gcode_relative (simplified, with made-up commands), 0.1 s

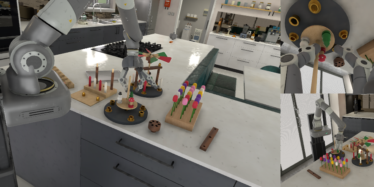R 539 101 132, -4 -25 -97, 93 -35 6, 31, tips 0 -28 176, 30 125 157, 0 26 178, -30 125 157. Base. Camera -23 -698 569, 56 71 -43, 82 -56 14

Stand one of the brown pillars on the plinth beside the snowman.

G91 G1 X-1.2 Y5.8 Z19.6 A0.3 B0.0 C0.0 S24.8
M100 (thumb) 0.0 2.4 -0.4
M100 (index) 0.0 -2.1 1.8
M100 (middle) 0.0 -5.3 -1.4
M100 (ring) 0.0 -1.7 2.0
